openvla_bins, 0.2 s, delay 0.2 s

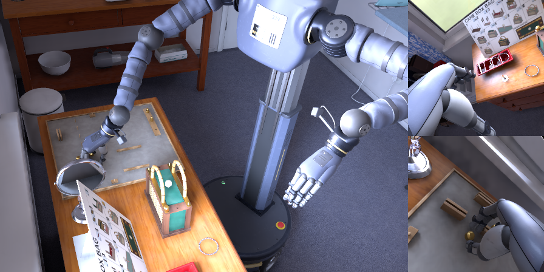R -407 101 1592, -9 74 67, -92 20 -34, 22, tips 15 28 124, 24 65 125, 6 65 125, -10 40 66, -21 39 59. L 267 141 1141, -9 74 66, 79 -35 50, 96, tips 15 12 123, 21 -106 124, 4 -106 125, -13 -107 122, -28 -104 102. Base. Camera 1202, 9 -74 -67

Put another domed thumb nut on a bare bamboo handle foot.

128 128 128 128 128 128 59 128 128 128 128 128 128 128 128 128 128 128 128 128 128 128 128 128 128 128 128 128 255 128 128 128 128 128 128 128 128 128 128 128 128 128 128 128 128 128 128
